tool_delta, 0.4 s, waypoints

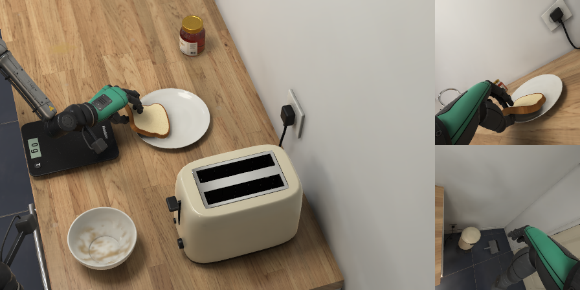R -213 1090 442, 0 100 0, 89 0 -46, 96, tips 15 -12 123, 21 106 124, 4 106 125, -13 107 122, -28 104 102. L -165 1386 1166, 40 83 39, -58 56 -59, 14, tips 15 -31 124, 24 -60 126, 6 -60 126, -10 -40 66, -22 -39 60. Camera 1442, 3 79 61, 100 -3 0

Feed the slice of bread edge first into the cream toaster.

R500500500 L506483488496499504490t500494499i500504499m500504499r500500497l501500497
